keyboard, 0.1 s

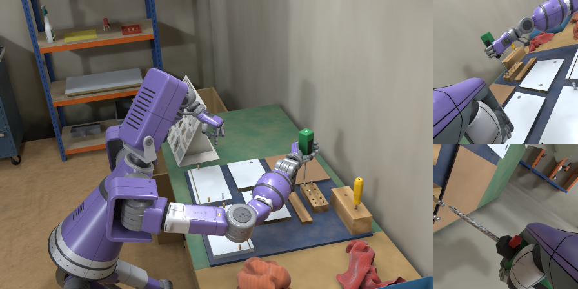R 316 959 1616, 92 6 39, -40 2 92, 0, tips 16 44 120, 20 57 120, 3 48 121, -12 53 120. L -64 997 1792, 13 98 -12, -91 17 38, 0, tips 21 -43 81, 18 -44 123, 6 -44 74, -10 -40 66. Base. Camera 1999, -3 49 87, 100 6 0

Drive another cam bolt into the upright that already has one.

R> a2 r1 s4 i1 l1
